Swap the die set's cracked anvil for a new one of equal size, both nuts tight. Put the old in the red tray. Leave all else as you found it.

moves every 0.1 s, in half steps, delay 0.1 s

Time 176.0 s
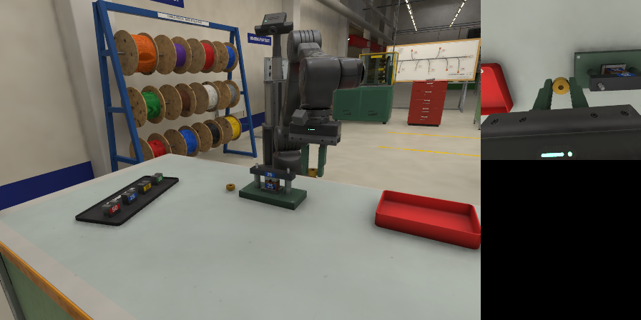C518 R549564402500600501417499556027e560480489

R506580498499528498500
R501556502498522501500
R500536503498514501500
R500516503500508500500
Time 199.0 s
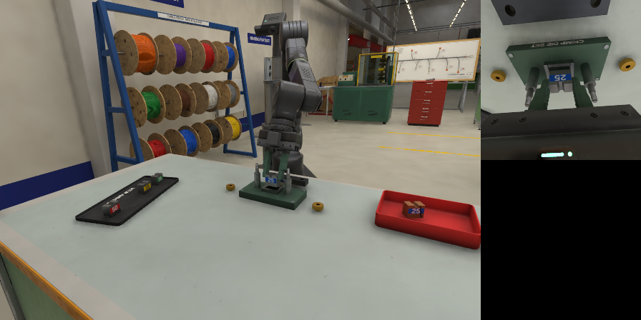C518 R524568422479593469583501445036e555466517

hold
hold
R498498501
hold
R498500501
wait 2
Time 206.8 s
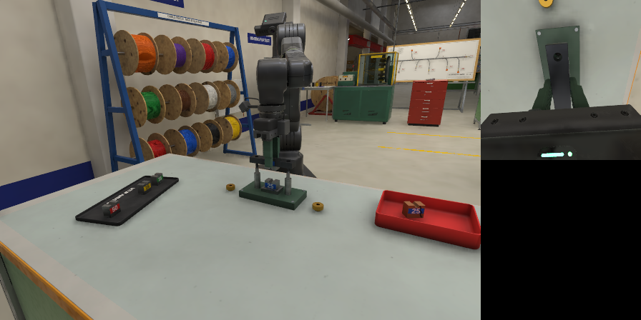C518 R524558423500600500555500583028e551470506

R500516503
R501516502
R502516503
R500516503
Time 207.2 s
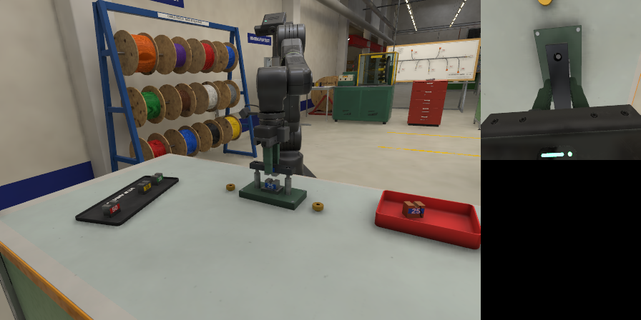C518 R524563423500600500555500583028e551471505

R501514502
hold
R501498502
hold
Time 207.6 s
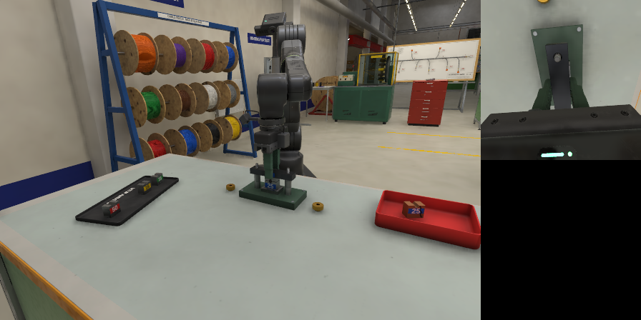C518 R524566423500600500555500583028e551471504

hold
R500500503500500500516
hold
hold
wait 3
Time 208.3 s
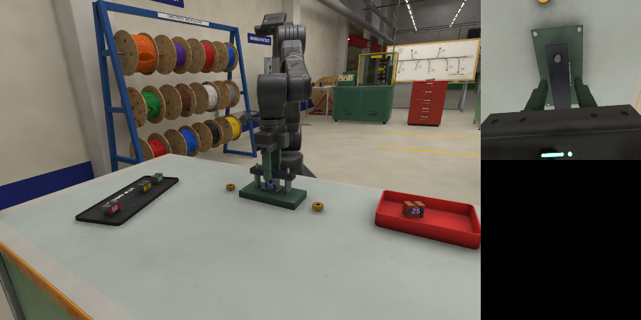C518 R524566423500600500555500583044e551471504

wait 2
R501478502
R498458504
R485440514498496501500
R464436525497488502500
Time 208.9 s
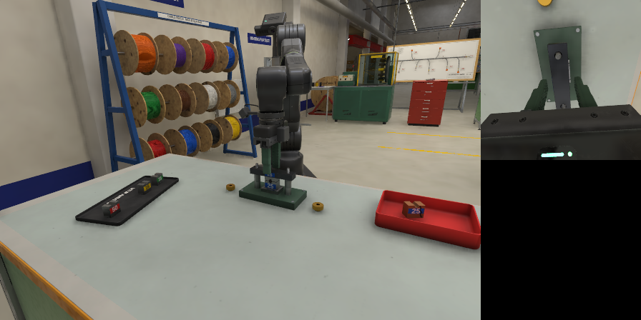C518 R523559424500600500554500584044e551470507

R435452543492466506500
R411482559486446511500
R403516565483432518500
R413542557484424522500
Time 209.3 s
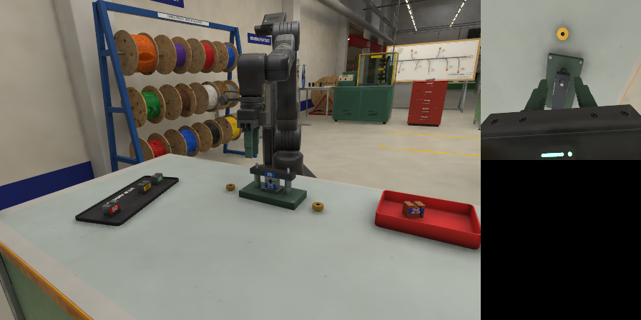C518 R505554434494599490521511597044e548466519

R442562540486422524500
R469570522487426525500
R487558510490444523500
R496538505493462518500
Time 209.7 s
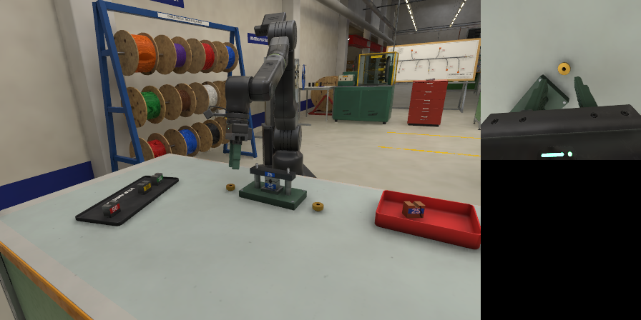C518 R496567440486596475468520593044e547465522

R501516502497482510500
R503504500
R501500502500500500500
hold
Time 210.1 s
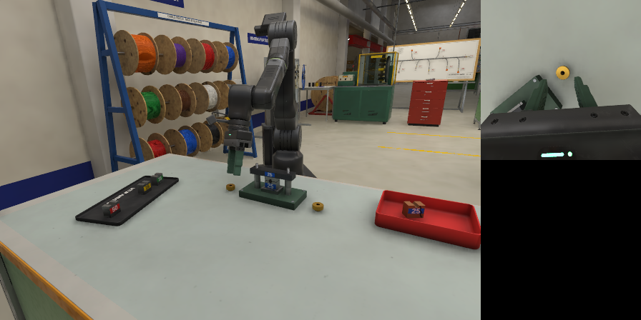C518 R496570440485595473460519589044e547465522

R501498502
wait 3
R503500500
hold
hold
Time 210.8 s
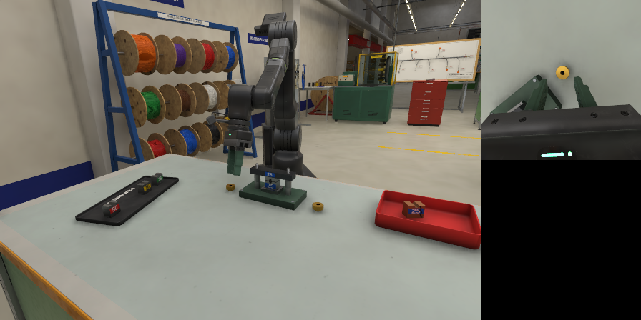C518 R497570440485595473460519590044e547465522

hold
R497508500509496495500
R495518496521490491500
R491526492532484485500
R491526495537478482500
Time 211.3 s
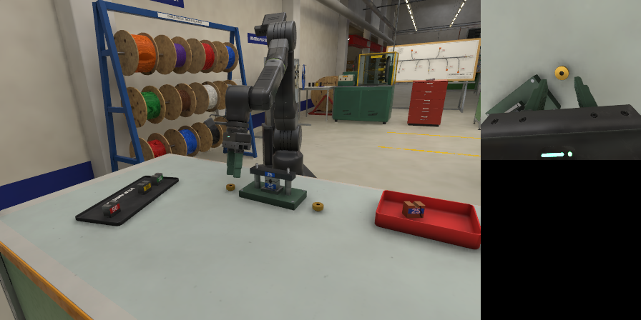C518 R496573439490598482456512589044e543468514

R492526496529476485500
R495526496517476492500
R499526498508482497500
R501522502502488499460
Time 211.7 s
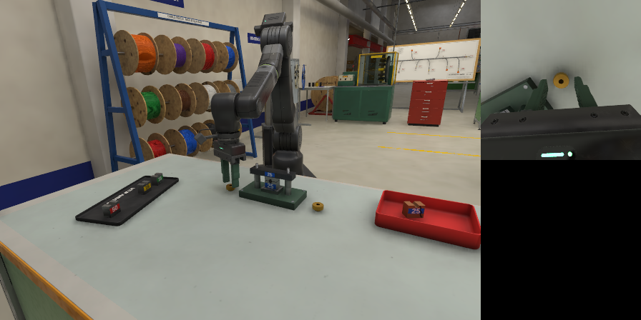C518 R494579438500600500442500581044e538473504

R501512504500494500460
R501502504498498501460
R501498502
R503498500500500500473
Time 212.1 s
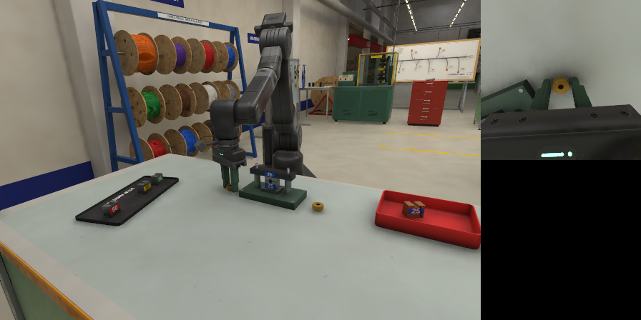C518 R494581438500600500439500579027e538473503

hold
R501498502
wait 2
R501480502498496501500
R501460502498490501500
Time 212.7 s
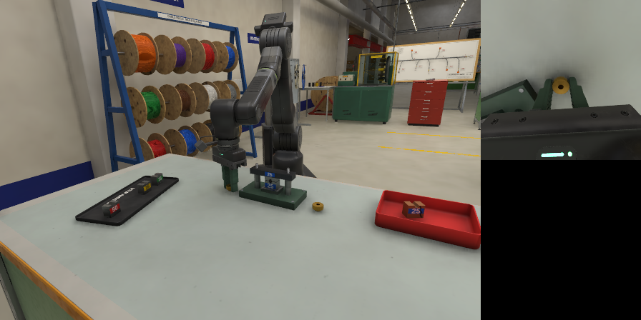C518 R494581438500600500438500579027e538473504

R504434502500482500500
R509416498502476499500
R524402492500474500500
R542406485500472500500
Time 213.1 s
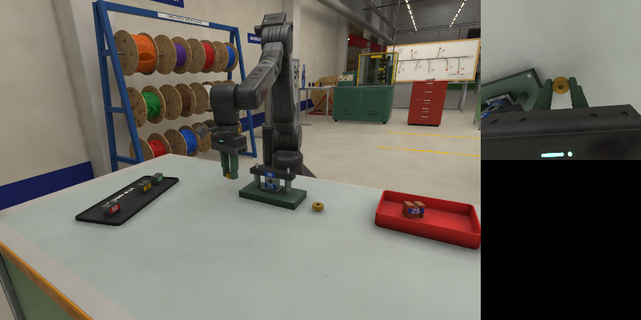C518 R495566437500600500428500569027e541470510

R563436477500470500500
R575470470500472500500
R569492472500476500500
R552500480500480500500
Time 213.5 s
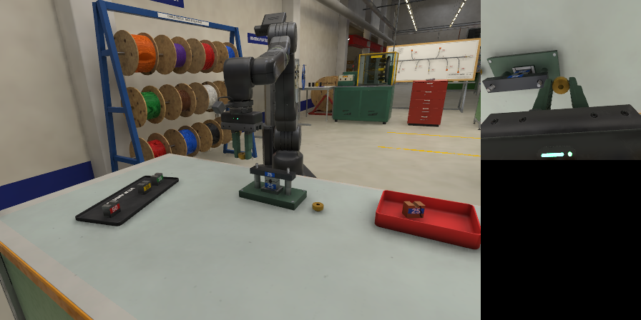C518 R509555432500600500415500552027e547468511

R530506490499488498500
R515510496499494498500
hold
R501502502500500500500
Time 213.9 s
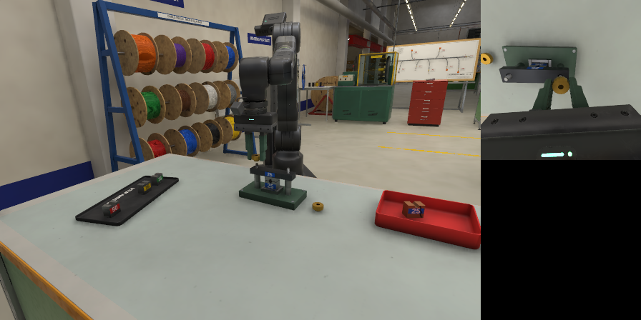C518 R514556429500600500411500545027e548469511

hold
hold
R501504502
R500512503
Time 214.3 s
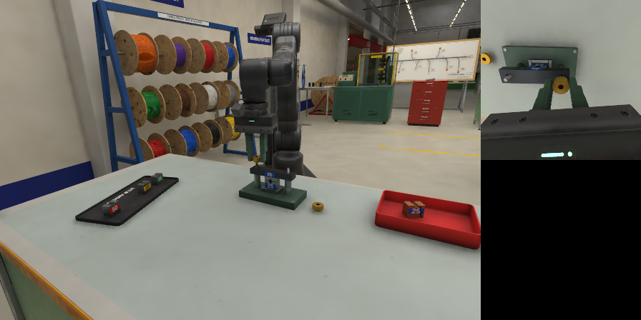C518 R514557429500600500411500545027e548469510

R501516504
R500514503
R501506502
R501502502
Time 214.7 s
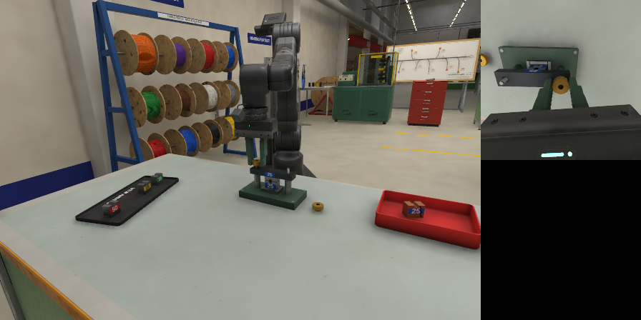C518 R514559429500600500411500545027e548469510

hold
hold
R501502502500550500500
R501502502500600500500
R501502502500618500500
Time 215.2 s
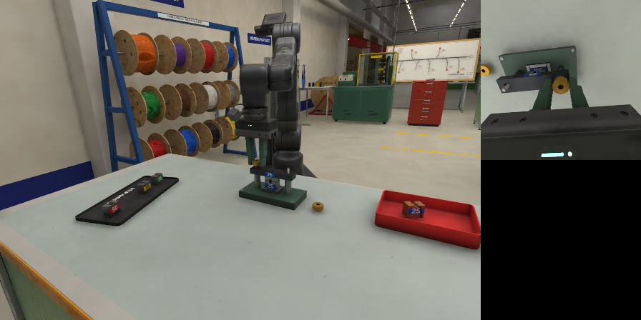C518 R514560429500600500432500573027e548469510

R501502502500620500500
R501502502500622500500
R501502502500622500500
R501502502500620500500
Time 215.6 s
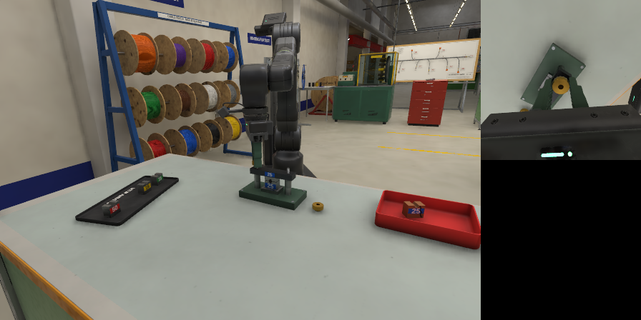C518 R514560429500600500514500599027e548469510

R501502502500620500500
R501502502500622500500
R501500502500622500500
R501500502500622500500
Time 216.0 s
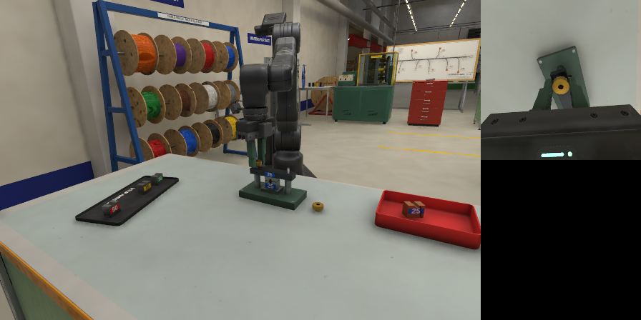C518 R514560429500600500586500551027e548469510

R501500502500622500500
R501500502500620500500
R501500502500620500500
R501500502500620500500
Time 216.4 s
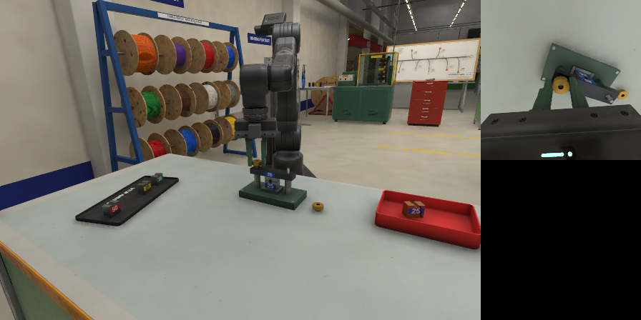C518 R514560429500600500594500465027e548469510

R501500502500620500500
R502500503500620500500
R502500503500620500500
R502500503500620500500
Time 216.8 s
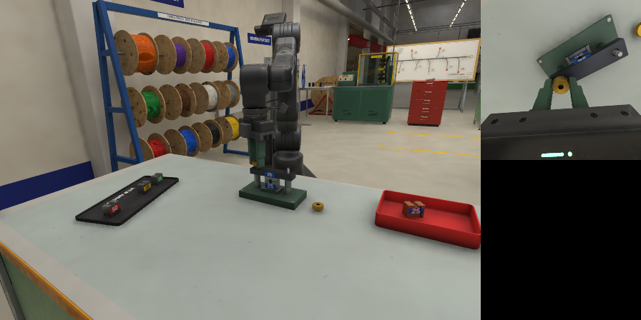C518 R514560429500600500531500405027e548469510

R501500502500620500500
R501500502500620500500
R501500502500620500500
R501500502500620500500
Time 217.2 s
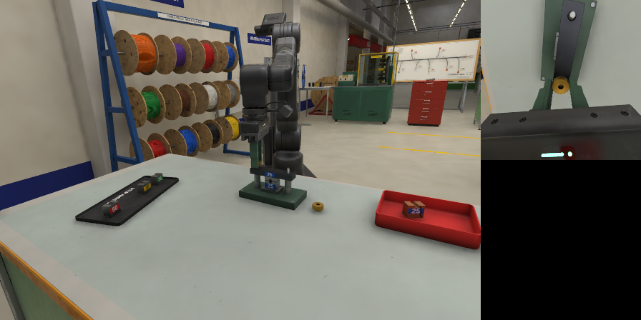C518 R514560429500600500446500416027e548469509

R501500502500620500500
R501500502500620500500
R501500502500612500500
R501500502500570500500
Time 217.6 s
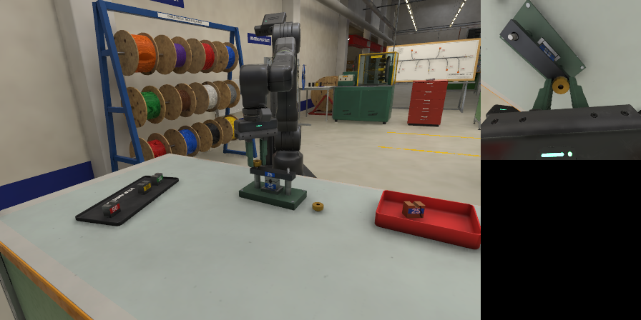C518 R514560429500600500401500487027e548469509

R501500502500526500511
hold
hold
hold
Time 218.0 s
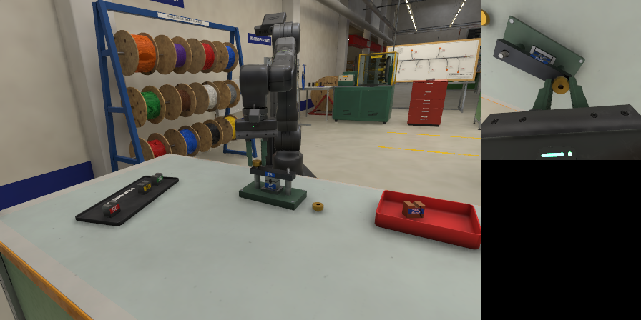C518 R514560429500600500400500499038e548469509

hold
hold
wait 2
R501498502500450500500
R501498502500400500500
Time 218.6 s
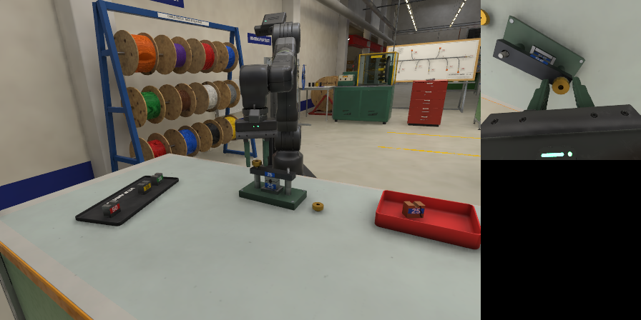C518 R514560429500600500401500485038e548469509

R501498502500380500500
R501498502500380500500
R501498502500380500500
R501498502499380498500
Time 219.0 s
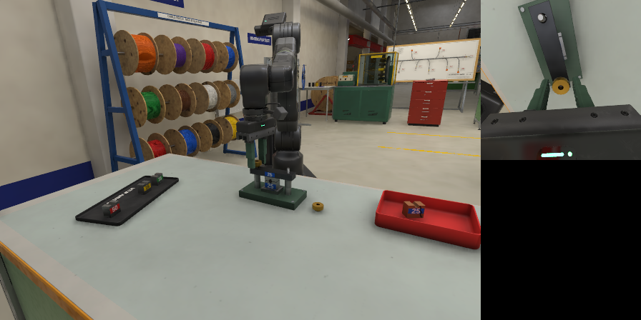C518 R514560429500600500450500413038e548469509

R501498502499378498500
R501498502500378500500
R501498502500380500500
R501498502500380500500
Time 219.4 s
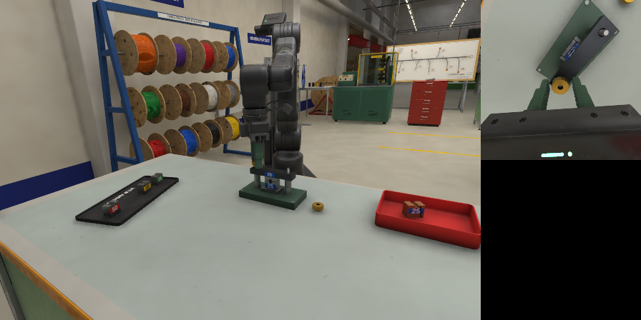C518 R514560429500600500537500407038e548469509

R500500503500380500500
R502500503500378500500
R501498502500378500500
R501498502500380500500
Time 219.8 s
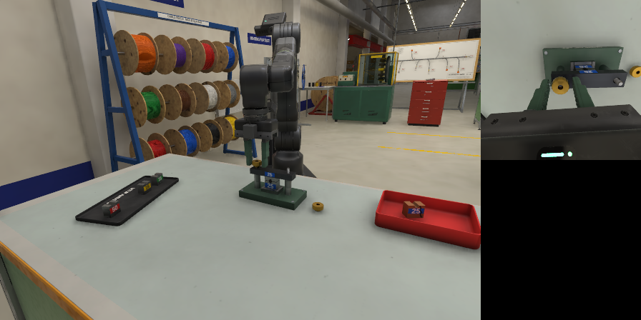C518 R514560429500600500596500471038e548469509

R500498503500380500500
R500498503500380500500
R501498502500378500500
R501500502500378500500
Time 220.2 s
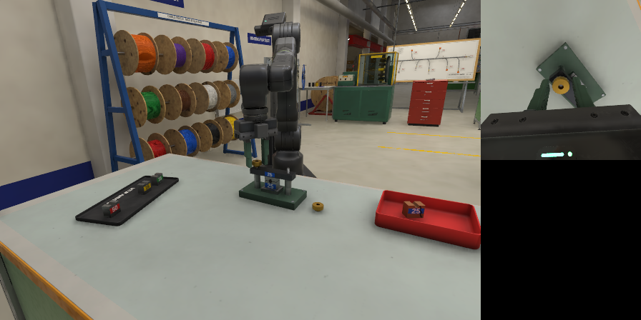C518 R514560429500600500582500557038e548469509

R501500502500380500500
R501498502500380500500
R501498502500380500500
R502498503500388500462
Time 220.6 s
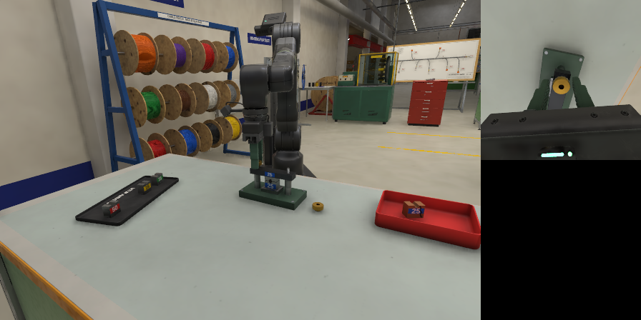C518 R514560429500600501507499600038e548469509

R502498503500428500500
R500498503
R500498500497496500500
hold
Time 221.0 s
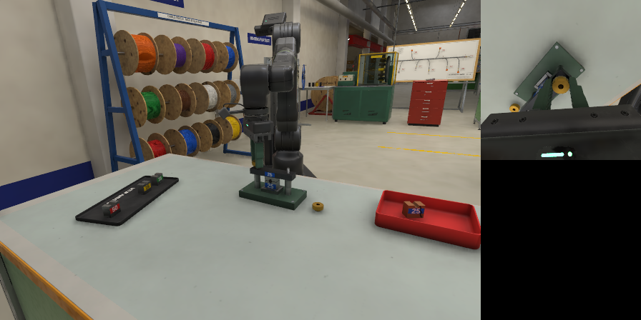C518 R514560429500600500475500597027e548469509

hold
R500498500500508500500
R500498500500550500500
R500498500500596500500
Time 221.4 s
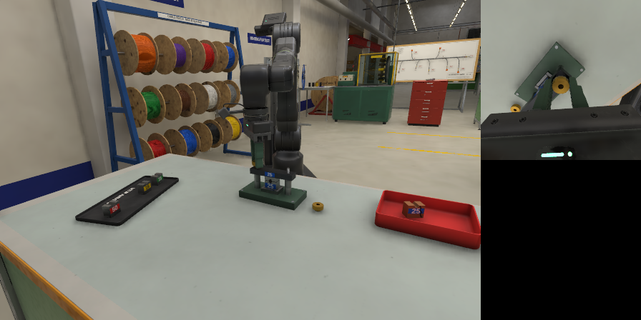C518 R514560429500600500490500599027e548469509

R500498500500618500500
R498498501498622501500
R500498503498622501500
R500500503500622500500
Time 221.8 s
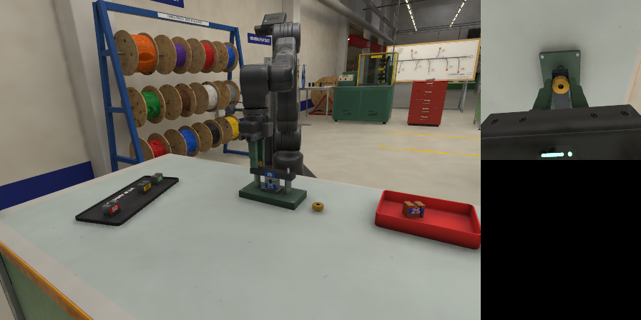C518 R514560429500600500570500571027e548469509

R500500503500622500500
R500500503500620500500
R502500503501620502500
R502500503501622502500
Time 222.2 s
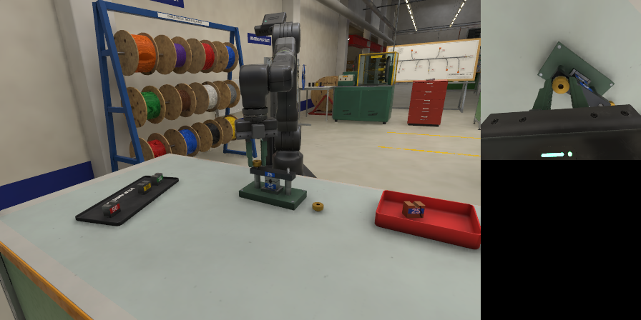C518 R514560429500600500599500489027e548469509

R502500503500622500500
R502500503500620500500
R502500503500620500500
R502500503500622500500
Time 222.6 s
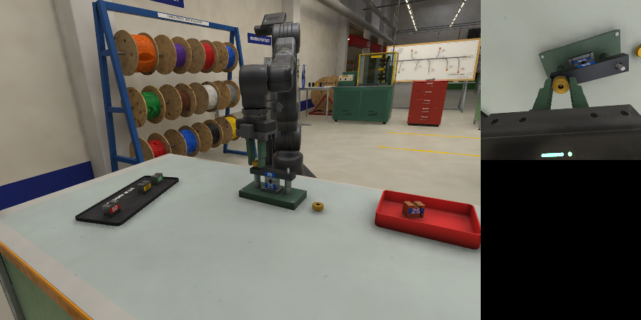C518 R514560429500600500553500415027e548469509

R504500502500622500500
R504500502500620500500
R504500502500620500500
R504500502501620502500
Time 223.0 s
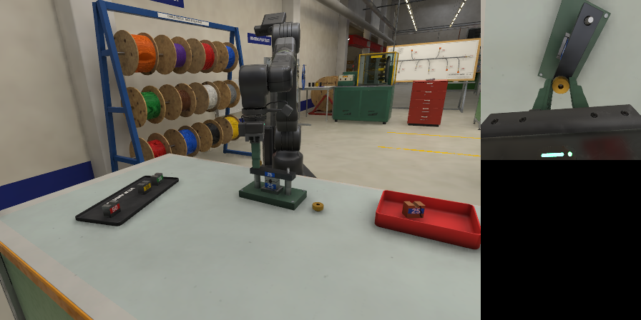C518 R514560429500600500467500406027e548469509

R503500500501622502500
R503500500500622500500
R503500500500620500500
R503500500500612500500
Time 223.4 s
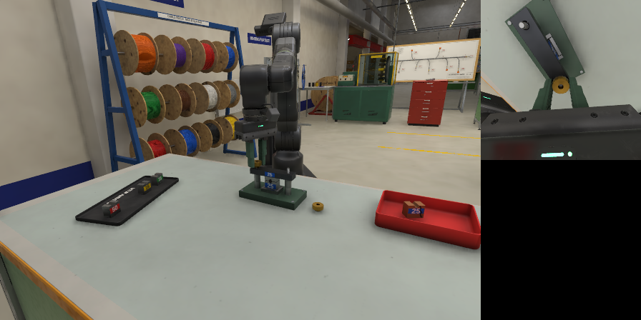C518 R514560430500600501406500467027e548469509

R503500500500572500500
R502498499500526500511
hold
hold
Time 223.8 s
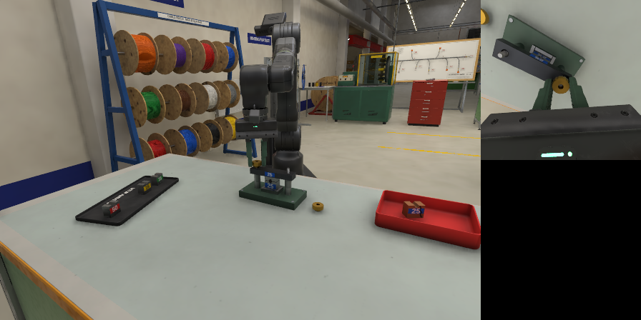C518 R514560429500600501400500499037e548469509

R503500500
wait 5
R500498503
hold
hold
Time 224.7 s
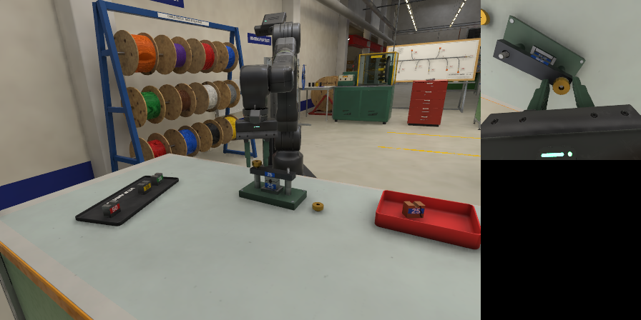C518 R514560429500600501400500498038e548469509

hold
R501498504497452500500
R501498504499402498500
R500498503500380500500
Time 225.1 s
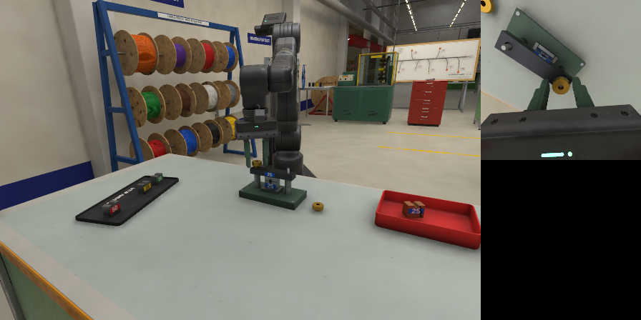C518 R514560430500600500407500464038e548469510

R501500502500378500500
R501498502500380500500
R501498502500380500500
R501498502500378500500
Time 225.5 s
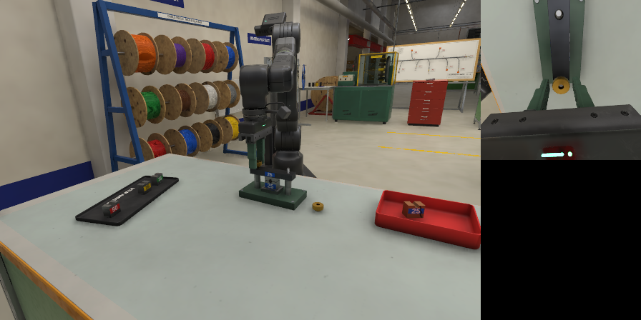C518 R514560429500600500470500405038e548469509

R501500502500378500500
R501498502500380500500
R502498503500380500500
R502498503500380500500
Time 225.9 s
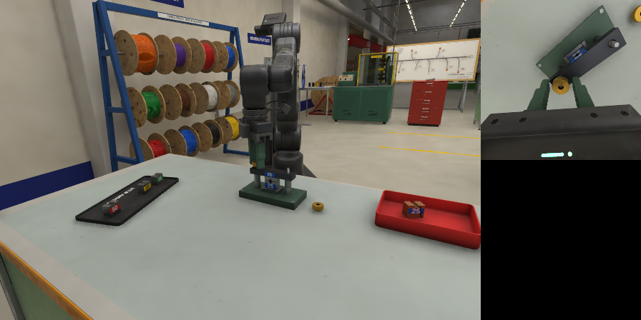C518 R514560429500600500556500417038e548469509

R500498503500378500500
R500498503500378500500
R501500502500380500500
R501500502500380500500
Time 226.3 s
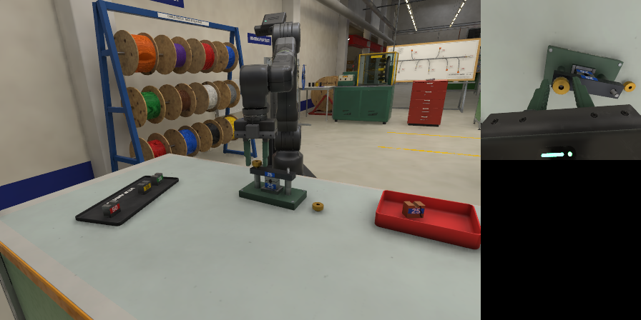C518 R514560429500600500600500493038e548469510

R501498502500380500500
R501498502500380500500
R501498502500378500500
R501498502500378500500
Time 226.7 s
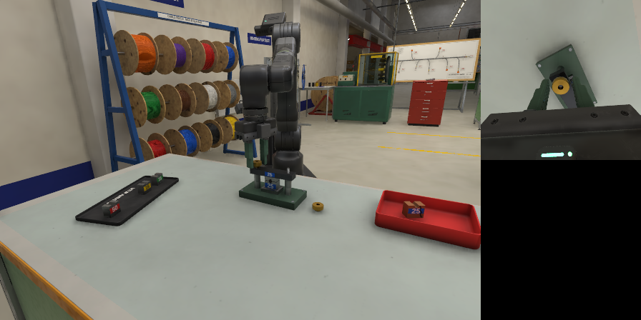C518 R514560429500600500568500574038e548469509

R500498503500380500500
R500500503500380500500
R501500502500388500462
R501498502500428500500
